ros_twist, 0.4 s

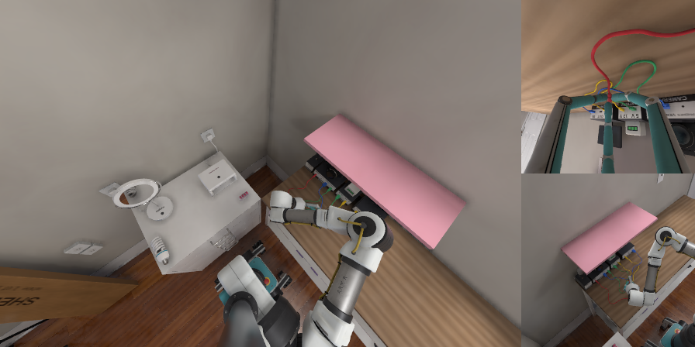R 522 47 815, 55 -50 -67, 81 49 31, 9, tips 0 -7 199, 9 9 198, -11 7 199. Base. Camera 128 47 1759, 30 35 -89, 76 -65 0

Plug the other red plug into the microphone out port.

twist: {linear: {x: 0.096, y: 0.148, z: -0.001}, angular: {x: 0.00, y: -0.01, z: 0.72}}
gripper: {position: 0.000}
thumb: {thumb_x: 0.000, thumb_y: 0.000, thumb_z: 0.000}
index: {index_x: 0.000, index_y: 0.000, index_z: 0.000}
middle: {middle_x: 0.000, middle_y: 0.000, middle_z: 0.000}
cmd_vel: {linear: {x: 0.000, y: 0.000}, angular: {z: 0.000}}
